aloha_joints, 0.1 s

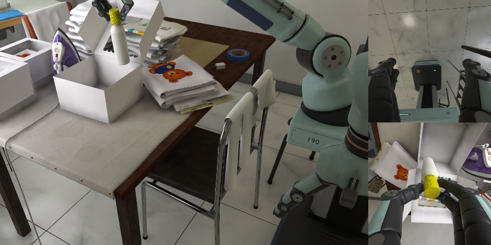R joints 52 36 -60 39 -19 109 -46, 127 -920 347, -31 -12 -94, 20 -98 6, 21, tips 0 -22 176, 15 26 178, -15 17 176. L joints -38 50 -9 72 -34 82 102, 609 -77 235, 0 0 -100, 0 -100 0, 152, tips 0 92 177, 15 -91 178, -15 -91 178. Torso joints 473. Camera 1060 -112 710, -72 -41 -56, -49 87 0
[-0.657, 0.868, -0.161, 1.263, -0.597, 1.429, 1.787, 1.00, 0.000, 0.092, 0.177, 0.015, -0.091, 0.178, -0.015, -0.091, 0.178, 0.914, 0.629, -1.042, 0.674, -0.324, 1.900, -0.807, 0.14, 0.000, -0.022, 0.176, 0.015, 0.026, 0.178, -0.015, 0.017, 0.176, 0.473]

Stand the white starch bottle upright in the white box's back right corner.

[-0.657, 0.869, -0.161, 1.261, -0.598, 1.430, 1.786, 1.00, 0.000, 0.092, 0.177, 0.015, -0.091, 0.178, -0.015, -0.091, 0.178, 0.935, 0.634, -1.039, 0.724, -0.249, 1.870, -0.664, 0.04, 0.000, -0.016, 0.174, 0.015, 0.016, 0.175, -0.015, 0.016, 0.176, 0.473]
